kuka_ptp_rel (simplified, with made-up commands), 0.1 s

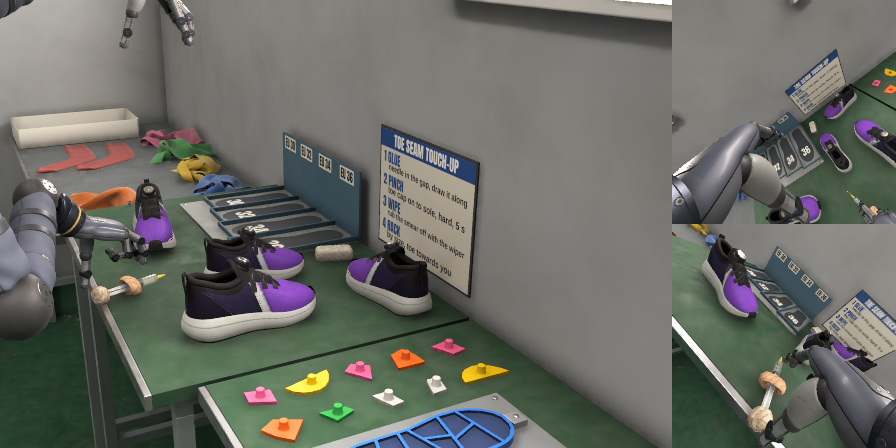R joints 19 13 -75 113 -18 -80 61, 363 75 921, 15 6 -99, 94 31 16, 96, tips 15 -12 123, 23 105 124, 6 106 126, -10 40 66, -21 39 60. L joints 111 39 -79 115 80 -96 74, 488 114 1339, 0 0 -100, -100 0 0, 96, tips 15 12 123, 21 -106 124, 4 -106 125, -13 -107 122, -28 -104 102. Torso joints 846. Base. Camera 168 -1321 1504, 40 85 -34, 90 -43 0

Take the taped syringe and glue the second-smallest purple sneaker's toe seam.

R: PTP_REL {A1 -0.36, A2 0.05, A3 -0.13, A4 -1.21, A5 -0.49, A6 1.24, A7 0.53}
